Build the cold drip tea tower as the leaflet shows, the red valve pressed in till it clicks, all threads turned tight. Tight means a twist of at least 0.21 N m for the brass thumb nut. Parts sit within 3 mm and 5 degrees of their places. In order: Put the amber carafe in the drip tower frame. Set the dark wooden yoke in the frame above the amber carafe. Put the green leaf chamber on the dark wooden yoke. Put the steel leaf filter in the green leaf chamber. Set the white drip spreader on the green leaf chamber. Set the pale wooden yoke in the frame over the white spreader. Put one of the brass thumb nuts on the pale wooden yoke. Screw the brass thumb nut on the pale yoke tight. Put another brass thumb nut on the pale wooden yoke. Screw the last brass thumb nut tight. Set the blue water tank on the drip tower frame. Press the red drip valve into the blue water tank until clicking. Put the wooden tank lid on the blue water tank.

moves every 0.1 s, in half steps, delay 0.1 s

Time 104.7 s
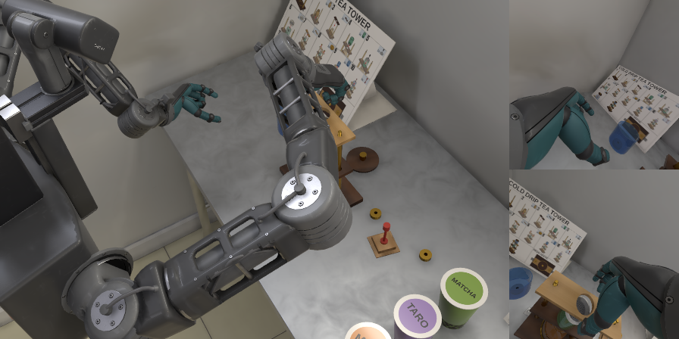C551 R520728476500600502588499548069t515495624i519601625m505556606r490541566e508677372 L456754506581557511513500401047t515496624i516411626m506456574r490460566e361672509

Rm501488472
hold
Rm500499494
Rm500500496
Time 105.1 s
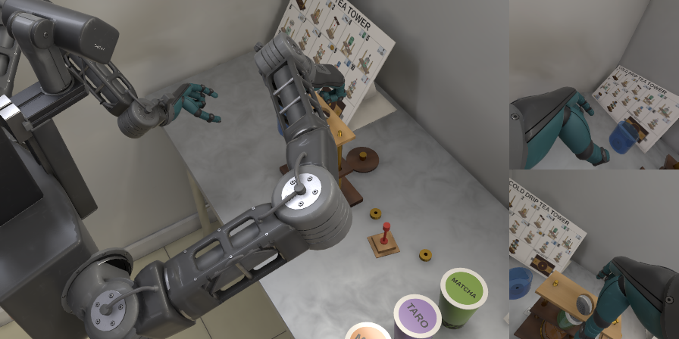C551 R520728476500600502588499548071t515488623i516605624m506544577r490541566e508677372 L456754506581557511513500401047t515496624i516411626m506456574r490460566e361672509

R502490496500498498500t500515501i499490501
R509472491500496498500t500517501i500489501
R522464478500492500500t500515501i500486501
R542476460500486502500t500513500i500487500
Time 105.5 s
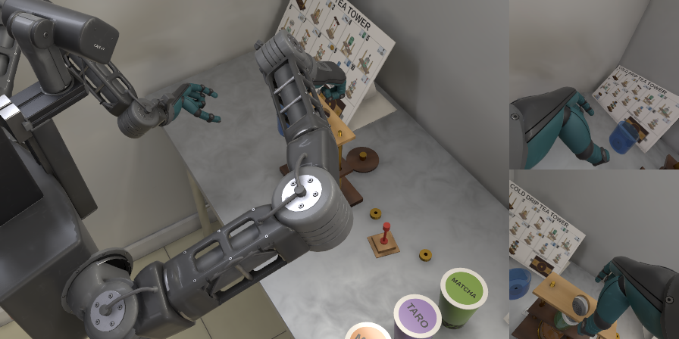C551 R522724474501600502586498550050t515504624i515593625m506544575r490541566e509676369 L456754506581557511513500401047t515496624i516411626m506456574r490460566e361672509

R557492445500478502500t500513500i500487500
R568504434498472502500t500506500i500488500
R570518432498470502500t500504500i500495500
R566540440498470502500t500502500i500496500
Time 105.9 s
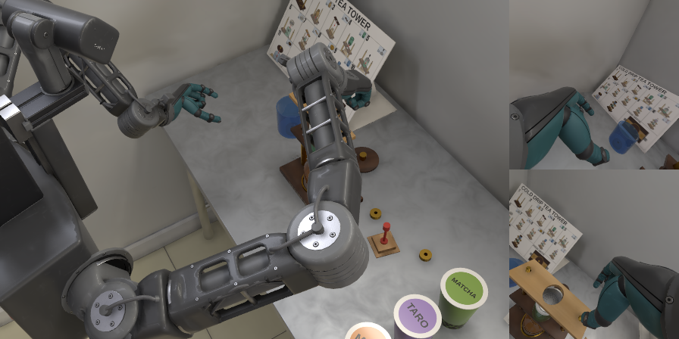C551 R535724461500600501575500566032t515514624i515579625m506544575r490541566e514680353 L456754506581557511513500401047t515496624i516411626m506456574r490460566e361672509

R556562453500474502500
R545580466500478502500t500499500
R534594477500482500500t500505499i500493499m500500498r500500499e508536477
R527600486498486498500t500502500i500498500m500500499r501500500
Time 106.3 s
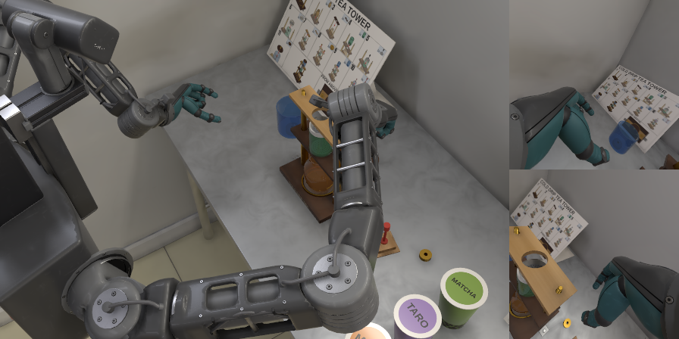C551 R545741453498600500563501578029t515516624i515576625m506544574r490541566e517689343 L456754506581557511513500401047t515496624i516411626m506456574r490460566e361672509

R525600490500490498500t500507499i500494499m500500498r500500499
R521602494500490500500t500499500i500503500m500500501r500500501
R516602495500492500500
R514604497500492498500
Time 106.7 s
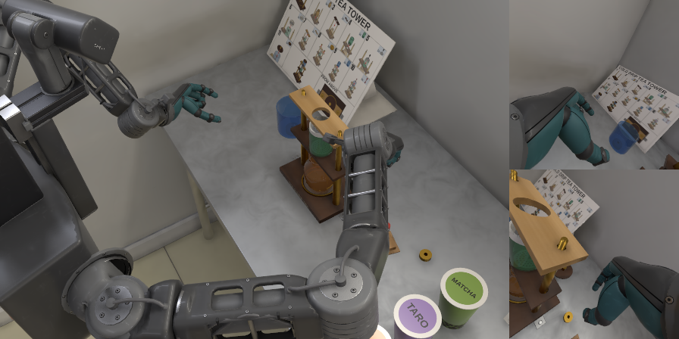C551 R550762451499600499557501582026t515519624i516575625m506544574r490541566e518697344 L456754506581557511513500401047t515496624i516411626m506456574r490460566e361672509

R512602499500494498500
R510598499500494498500
R508588501
R506572501502498500500e499526516
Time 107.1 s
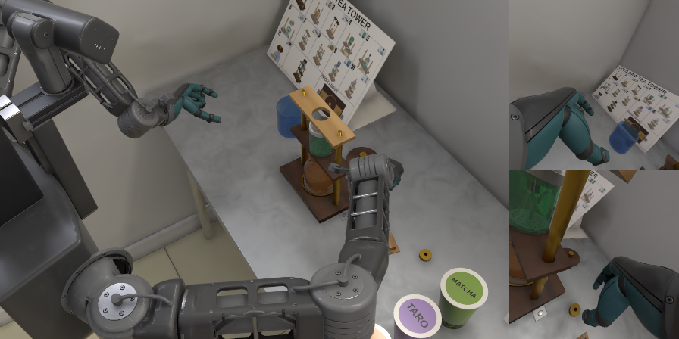C551 R552781450500600499553501585028t515518624i516576625m506544574r490541566e518704346 L456754506581557511513500401047t515496624i516411626m506456574r490460566e361672509

R502548500e499516512
R502522498e500508504
hold
hold
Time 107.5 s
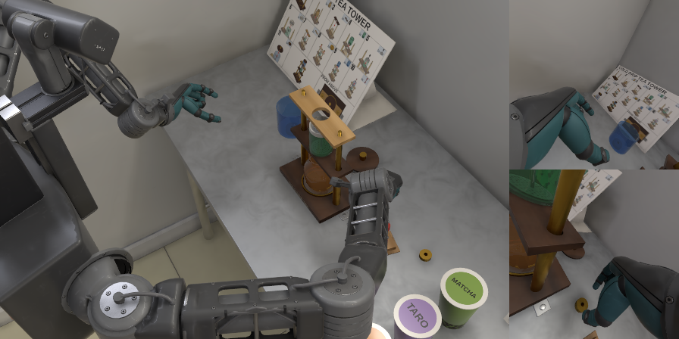C551 R552789450500600500553500585028t515518624i516576625m506544574r490541566e518708348 L456754506581557511513500401047t515496624i516411626m506456574r490460566e361672509

hold
hold
R500516500t500501501i500498501
R500532502t500504500i500497500r500500499
R498542502t500502500i500498500
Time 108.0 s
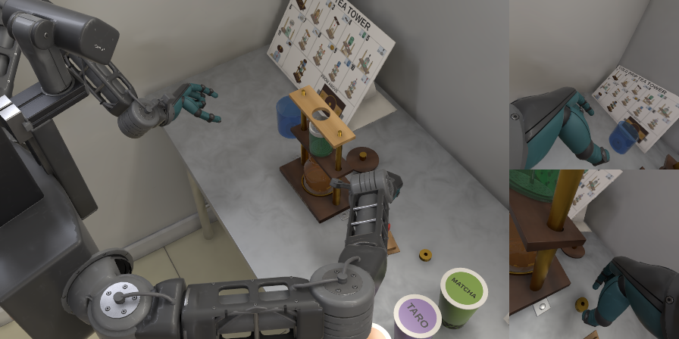C551 R553793451500600500553500585026t515519624i516575625m506544574r490541566e518710349 L456754506581557511513500401047t515496624i516411626m506456574r490460566e361672509

R498542500
R500538498t500499500
R500528500r500500501
R500514502
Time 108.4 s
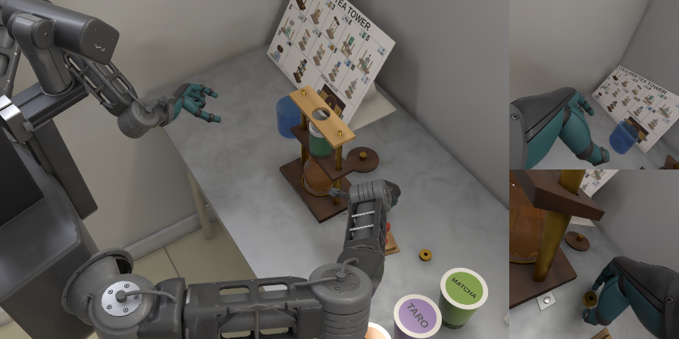C551 R552800450500600499553501585025t515519624i516574625m506544574r490541566e517713351 L456754506581557511513500401047t515496624i516411626m506456574r490460566e361672509

hold
Ri499501500
hold
Rt499505500i499497500
Rt500505500
Ri500496500
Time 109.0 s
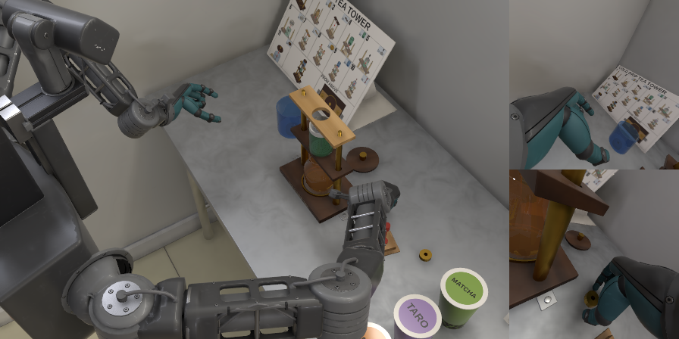C551 R552801451500600500553500585025t515519624i515574625m506544574r490541566e517714351 L456754506581557511513500401047t515496624i516411626m506456574r490460566e361672509

Rt500504500i500496500
Rt500504500i500496500
Rt500504500i500496500
Rt500504500i500495500
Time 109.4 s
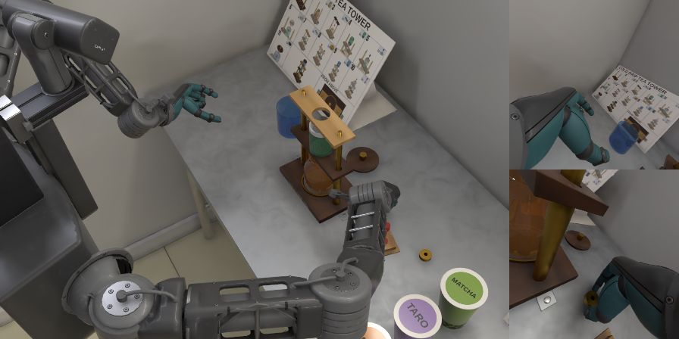C551 R552801451500600500553500585017t515525624i515570625m506544574r490541566e517714351 L456754506581557511513500401047t515496624i516411626m506456574r490460566e361672509

Rt500504500
Rt500504500i500495500
Rt500499500i500495500
Rt500503499i500496499r500500499
Rt500508498i501492498m500500498r500500498
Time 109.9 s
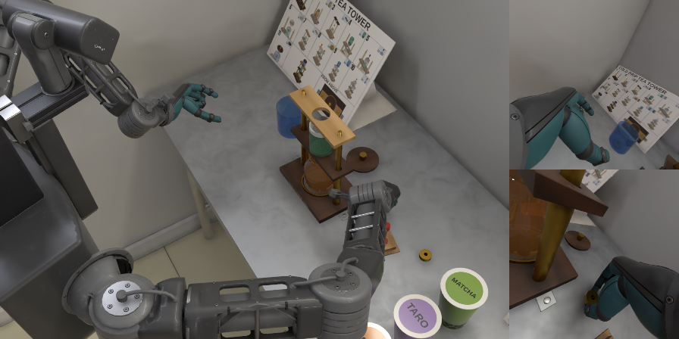C551 R552800451500600500553500585013t515527624i515566626m506544574r490541566e517714351 L456754506581557511513500401047t515496624i516411626m506456574r490460566e361672509

Rt501514496i502489496m500500497r500500497
Ri502488497m500500497r500500497
Rt501513497i502488497m500500497r500500497
Rm500500497r500500497
Rm500500497r500500497
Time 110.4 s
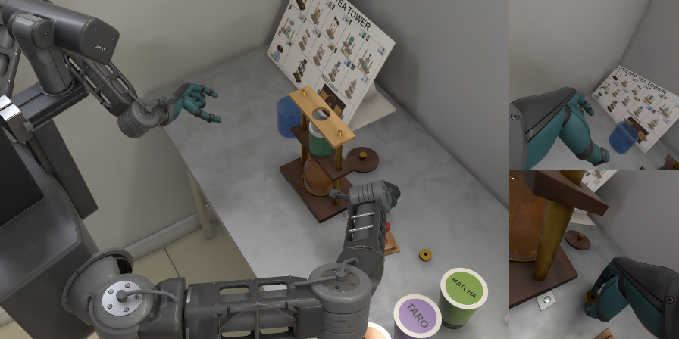C551 R552801451500600500553500585011t515529624i515566625m506544571r490541563e517714351 L456754506581557511513500401047t515496624i516411626m506456574r490460566e361672509

Rm500500497r500501497
hold
R498500500m500500497r500501497
R498486500
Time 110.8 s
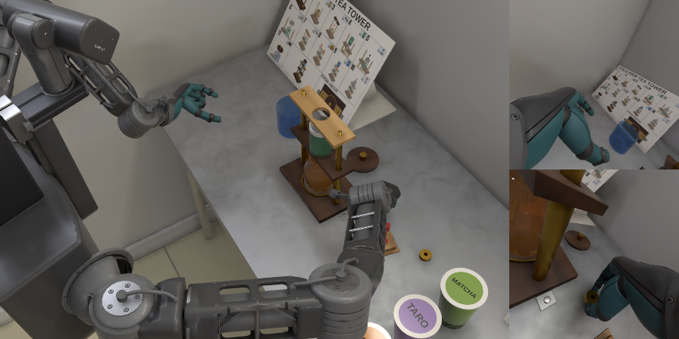C551 R552801451500600500553500585011t515529624i515566625m506544567r490542559e517714351 L456754506581557511513500401047t515496624i516411626m506456574r490460566e361672509

R500464500m500500497r500501498
R502436500
R500418500
R498406500m500501499r500501499
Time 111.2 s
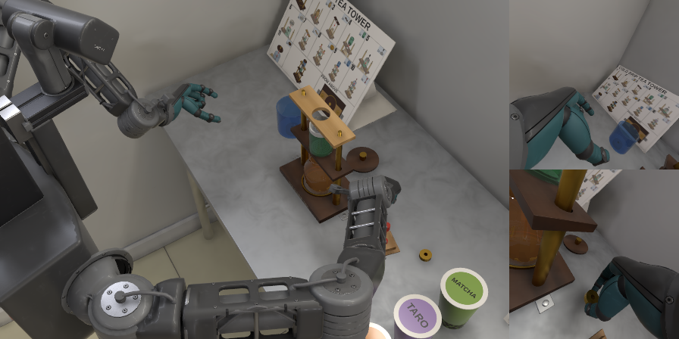C551 R552794451500600500553500585011t515529624i515566625m506544564r490543557e518710349 L456754506581557511513500401047t515496624i516411626m506456574r490460566e360672509

R494396499e504452478
R494392499e500450478
R494392499
R492394499498500500500
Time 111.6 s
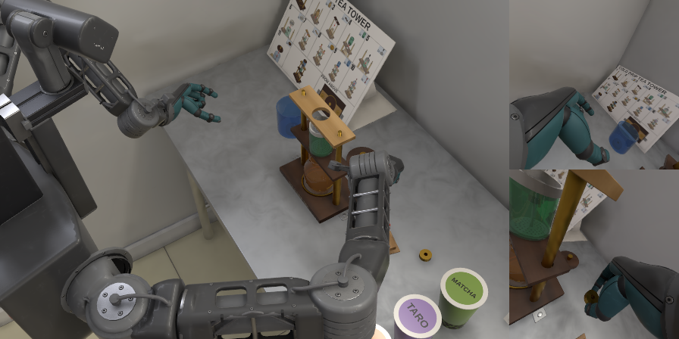C551 R551772451500600500553500585011t515529624i515566625m506545563r490543556e518701344 L456754506581557511513500401047t515496624i516411626m506456574r490460566e361672510

R488390501
R486392501
R480394504
R467400509
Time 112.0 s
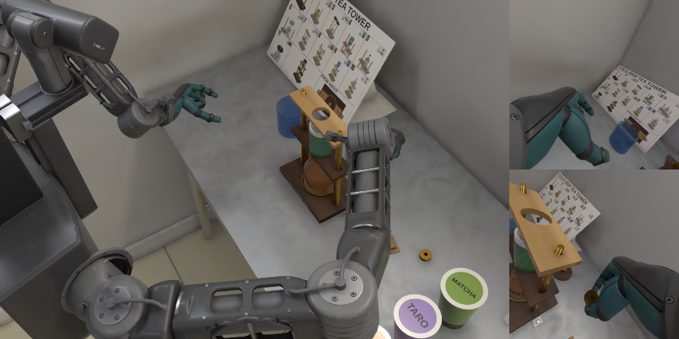C551 R549746451501600499553500585011t515529624i515566625m506545563r490544556e517691341 L456754506581557511513500401047t515496624i516411626m506456574r490460566e361672509

R454406516e493460511
R444420523e491456515
R439436529
R439464529
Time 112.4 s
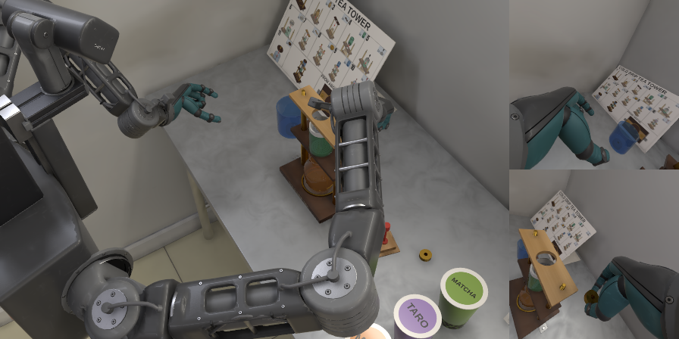C551 R540729454501600500553500585011t515529624i515566625m506545563r490544556e516685343 L456754506581557511513500401047t515496624i516411626m506456574r490460566e361672509

R450488526
R466510517
R481524508
R494522503
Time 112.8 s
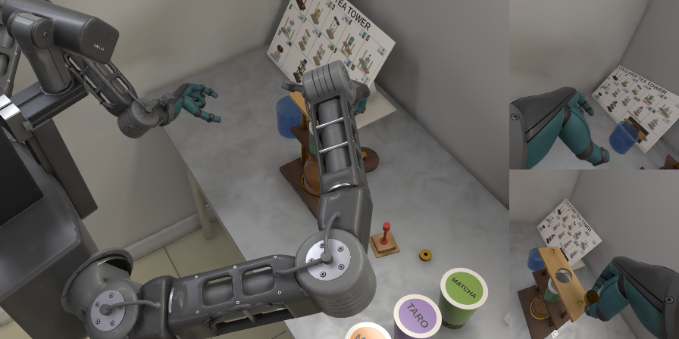C551 R530725459501600499553500585011t515529624i515566625m506545563r490544556e515682348 L456754506581557511513500401047t515496624i516411626m506456574r490460566e361672509

hold
hold
hold
hold
R502504498504500502500
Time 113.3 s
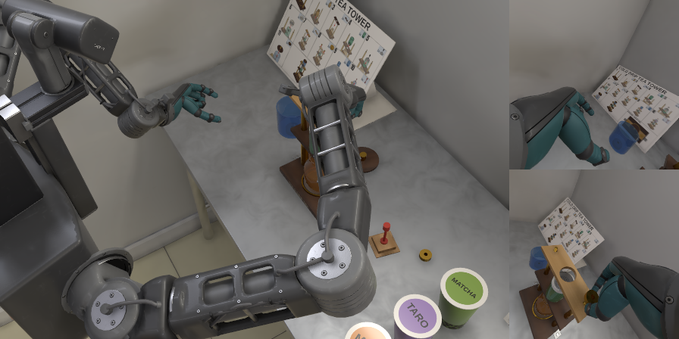C551 R529728460500600499553500585011t515529624i515566625m506545563r490544556e515683348 L456754506581557511513500401047t515496624i516411626m506456574r490460566e361672509

R502508498506500503500t502512497
R502512498
R500510502
R500506502
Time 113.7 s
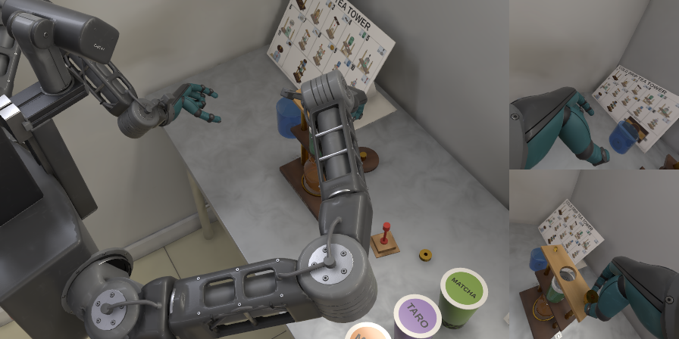C551 R529730459499600502553499585012t516529624i515566625m506545563r490544556e516684347 L456754506581557511513500401047t515496624i516411626m506456574r490460566e361672509

R498502500
R500502498
hold
R502502498
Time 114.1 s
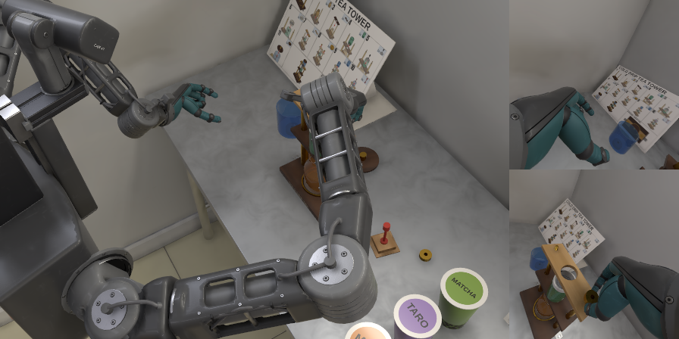C551 R529731459499600502553499585012t516529624i515566625m506545563r490544556e516684347 L456754506581557511513500401047t515496624i516411626m506456574r490460566e361672509

hold
R500502500
R500502502
R500506502
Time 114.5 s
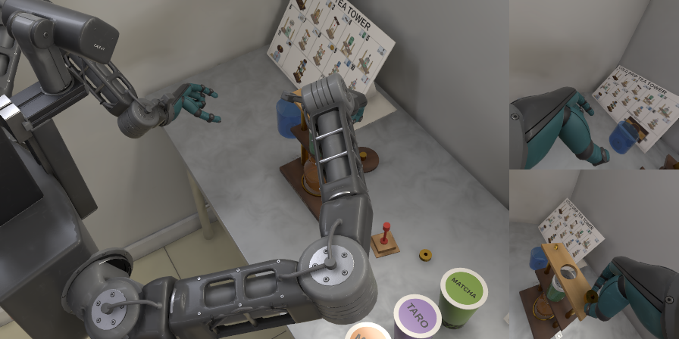C551 R529731459499600502553499585012t516529624i515566625m506545563r490544556e516684346 L456754506581557511513500401047t515496624i516411626m506456574r490460566e361672509

R500508500
R500506500
hold
hold
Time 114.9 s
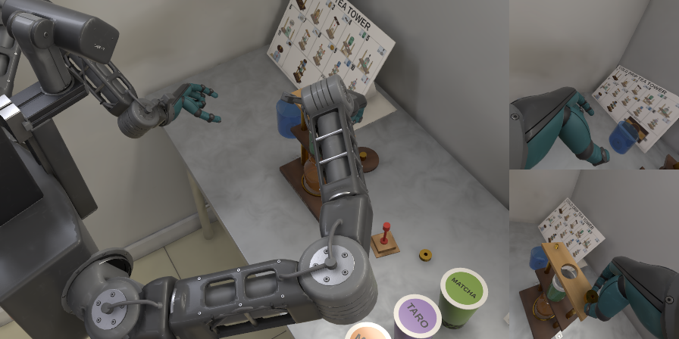C551 R529732459500600502553499585012t516529624i515566625m506545563r490544556e516685346 L456754506581557511513500401047t515496624i516411626m506456574r490460566e361672509

R498504500498500500500t500506499i500494499
R498504498496500498500t500499500i500499500
R495502493t500498500i500502500
R491502487498500500500t500496500i500504500
R489500483t500489500i501509500m500499503r500499502
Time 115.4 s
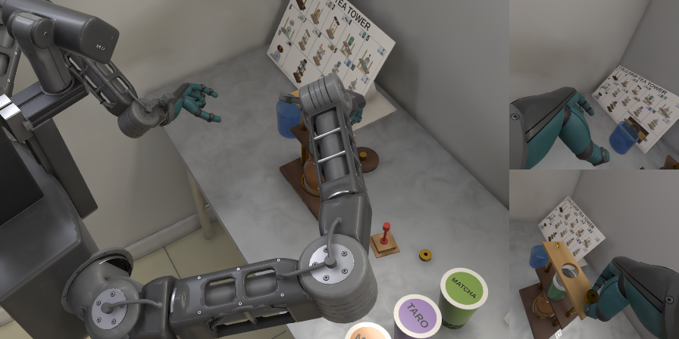C551 R528732459501600500553499585015t516527624i515570626m506545563r490544556e516684347 L456754506581557511513500401047t515496624i516411626m506456574r490460566e361672509

R489500483t500483500i501516499m500499507r500499505
R493500489t499486500i501515499m500498507r500499505
R496500496t499491500i500511499m500500506r500499505
Ri499501500m500500505r500499505
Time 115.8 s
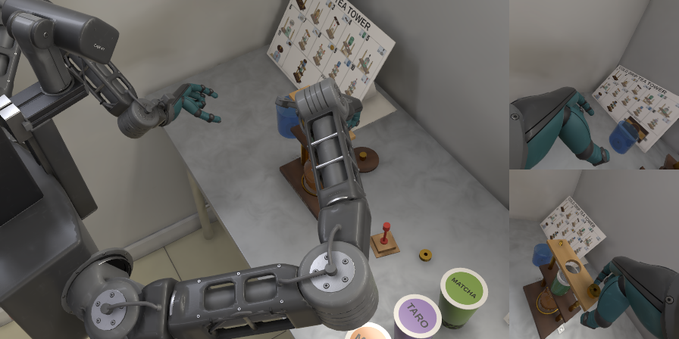C551 R527732456500600500553500585039t516511625i516588625m506543570r490542560e516684344 L456754506581557511513500401047t515496624i516411626m506456574r490460566e361672509

Ri500496500r500499504
Ri500495500r500499503
R496500496498498500500i500497500
R495500490
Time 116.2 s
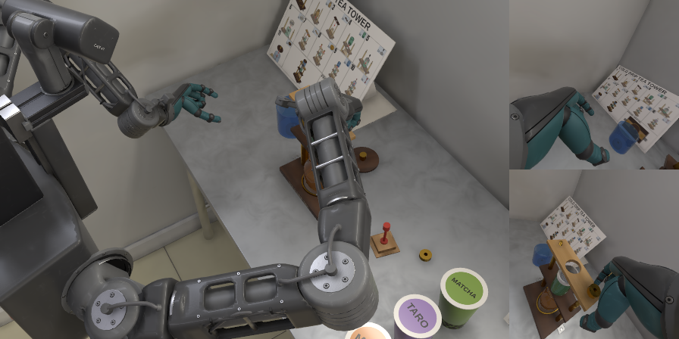C551 R527732456500600500553500585041t515509625i515586625m506543574r490541565e516684344 L456754506581557511513500401047t515496624i516411626m506456574r490460566e361672509

R504500482
R510500477i500497501
R508500473i500494501
R501502472
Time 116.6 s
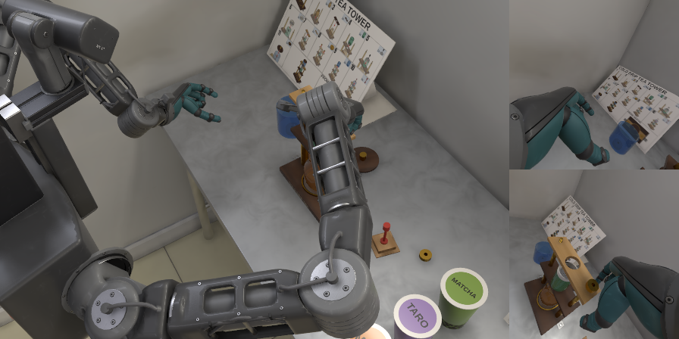C551 R528732452501600499552500585043t515509625i515590625m506543574r490541566e516685340 L456754506581557511513500401047t515496624i516411626m506456574r490460566e361672509

R490502477i500491500
R481502484i501490500
R472502496i501490500
R467502505i502492500
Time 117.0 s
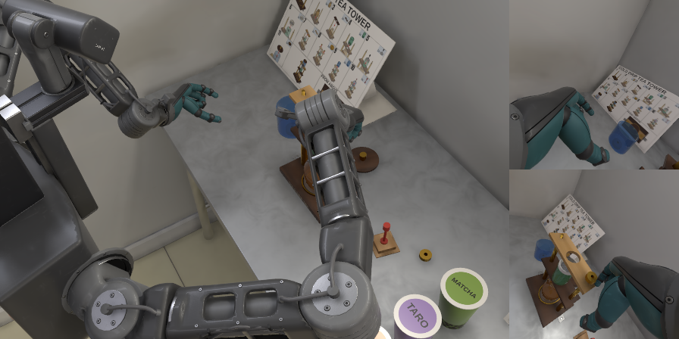C551 R526732448501600499553500585040t515509625i513584625m506543574r490541566e516685337 L456754506581557511513500401047t515496624i516411626m506456574r490460566e361672509

R467502515i503496500
R472502524i503502500e498488522
R484502527i502506501
R498502524i501509501
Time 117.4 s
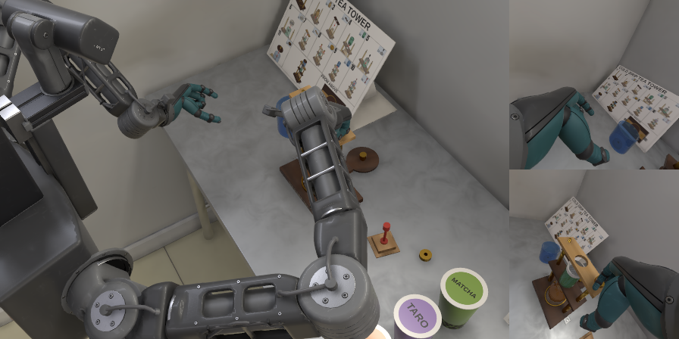C551 R520732452501600499552500585036t515509625i516576625m506543574r490541566e515683340 L456754506581557511513500401047t515496624i516411626m506456574r490460566e361672509

R512502521i500509500
R520502518i499510500
R529500509i498510500
R534500497i498509500
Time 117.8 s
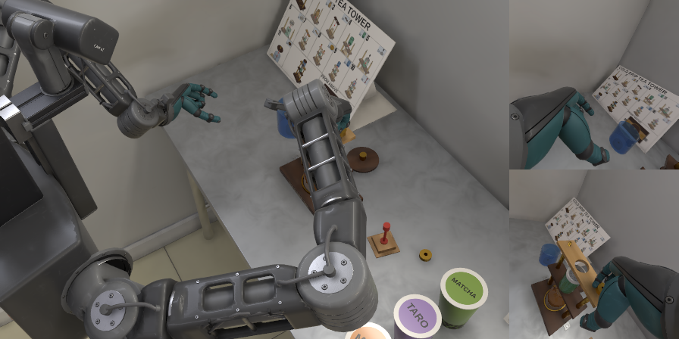C551 R522732456500600499552501586040t515509625i518584626m506543574r490541566e516684344 L455754506581557511513500401047t515496624i516411626m506456574r490460566e360672509

R533500485i498506499
R524500476i497500499
R510500473i498497500
R498502474i498495500
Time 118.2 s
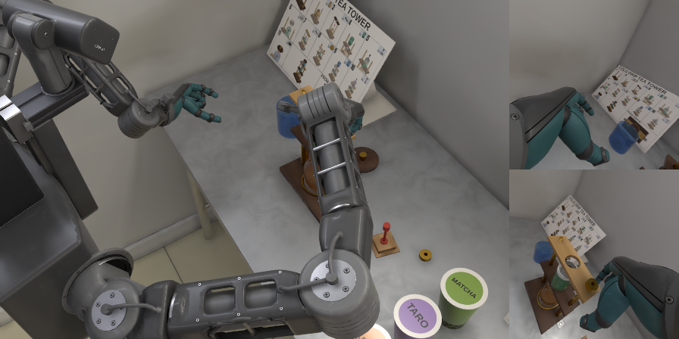C551 R528732452500600499552500585044t515509625i515591625m506543574r490541566e516685341 L456754506581557511513500401047t515496624i516411626m506456574r490460566e361672509

R490502479i500494501
R483500486i501493501
R474500498i502493501
R469500507i502493500
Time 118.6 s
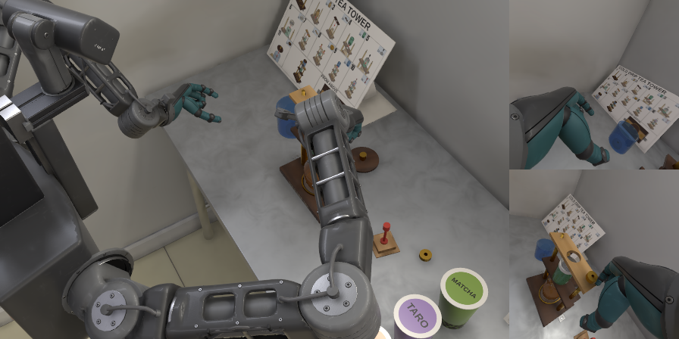C551 R526732448501600499553500585041t515509625i512587625m506543574r490541566e516685336 L456754506581557511513500401047t515496624i516411626m506456574r490460566e361672509

R466502517i503494500
R465502527i503498500
R477502530i503505501
R496502528i502509501
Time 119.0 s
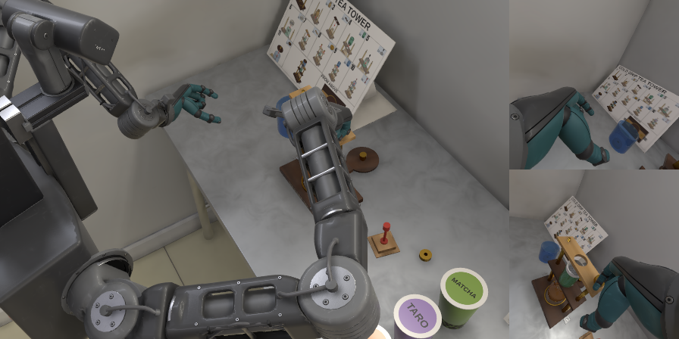C551 R520732451501600499553500585035t515509625i515575625m506543574r490541566e516684339 L456754506581557511513500401047t515496624i516411626m506456574r490460566e361672509

R512502523i501510501
R522502518i500511500
R529500509i499511500
R534500499i499509499
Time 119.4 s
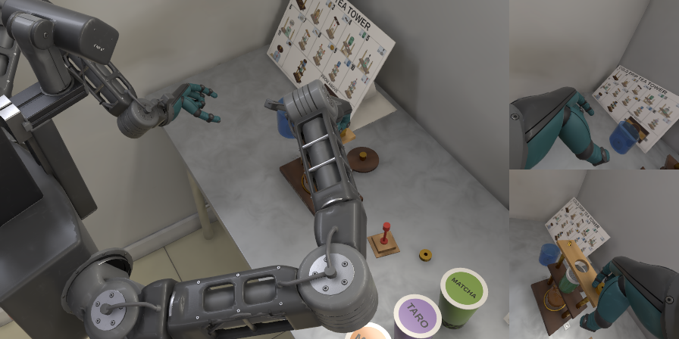C551 R523732455500600499552501586040t515509625i518585626m506543574r490541566e516685343 L455754506581557511513500401047t515496624i516411626m506456574r490460566e360672509

R531500487i498505499e499496486
R524500478
R510500475i497497500
R498500474i497495500
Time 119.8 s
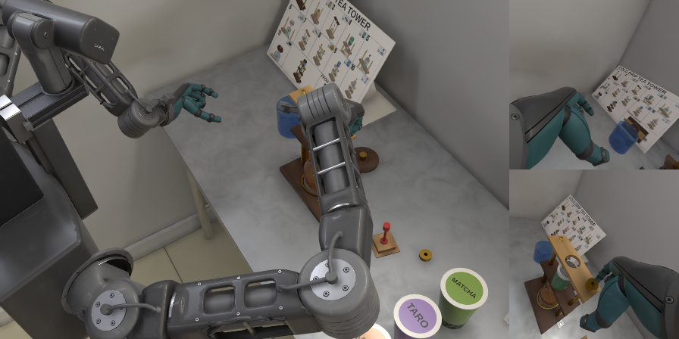C551 R528732451500600499552501585044t515509625i516592625m506543574r490541566e516685340 L456754506581557511513500401047t515496624i516411626m506456574r490460566e361672509

R490498479i498493501
R483500486i500492501
R474500498i501492501
R469502505i502492500
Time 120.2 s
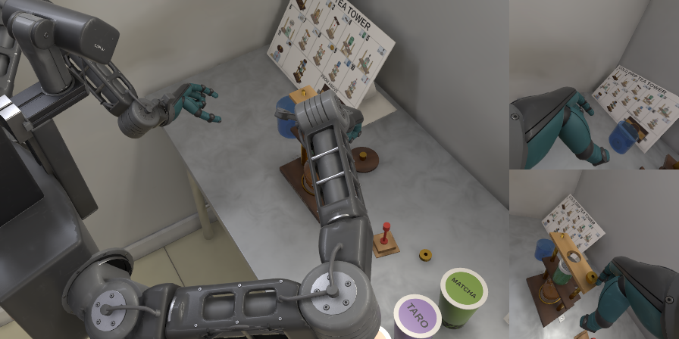C551 R526732448501600499553500585042t515509625i512587625m506543574r490541566e515685336 L456754506581557511513500401047t515496624i516411626m506456574r490460566e361672509

R466502517i503493500
R465504527i503497500
R477504530
R496504528i502508501
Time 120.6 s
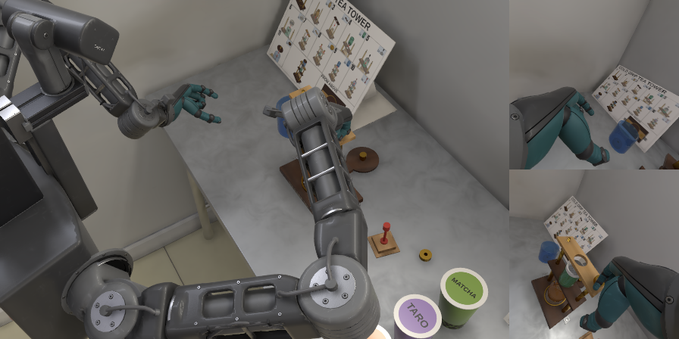C551 R520732451501600499553500585035t515509625i515575625m506543574r490541566e516684339 L456754506581557511513500401047t515496624i516411626m506456574r490460566e361672509

R512502523i501510501
R520502518i500511501
R529500509i499511500
R534500499i498510500
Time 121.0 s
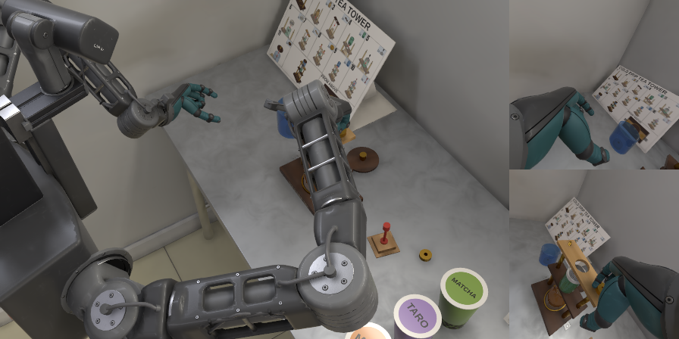C551 R522732456500600499552501586039t515509625i518583626m506543574r490541566e516684343 L455754506581557511513500401047t515496624i516411626m506456574r490460566e361672509

R535500485i498507499
R526502476i498501499
R510502475i498497499
R498500476i498495500
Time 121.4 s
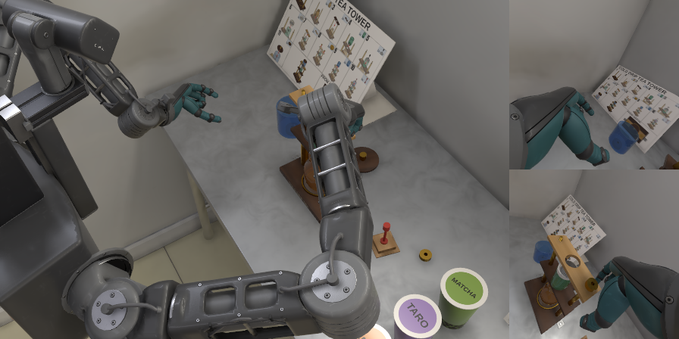C551 R528732452500600499552500585044t515509625i516592625m506543574r490541566e516685341 L456754506581557511513500401047t515496624i516411626m506456574r490460566e361672509

R490500479i499494500
R483500486i500492501
R474502496i501491501
R469502507i502493501
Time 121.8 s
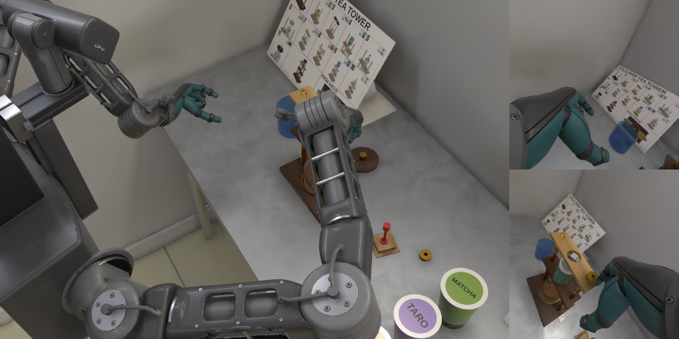C551 R526732448501600499553500585042t515509625i512588625m506543574r490541566e516686337 L456754506581557511513500401047t515496624i516411626m506456574r490460566e361672509

R466502517i503494501
R466502525
R478502522i503504500
R495502512i502508500
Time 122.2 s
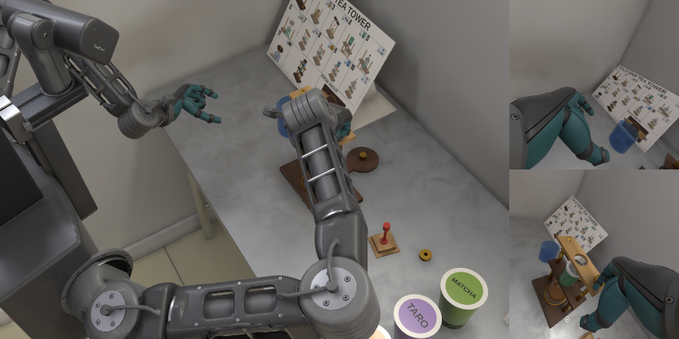C551 R520732451500600499553500585035t515509625i515575625m506543574r490541566e516685338 L455754506581557511513500401047t515496624i516411626m506456574r490460566e361672509

Ri501509500
Ri500510500
Ri499511500
R503500508i499511500e499494506
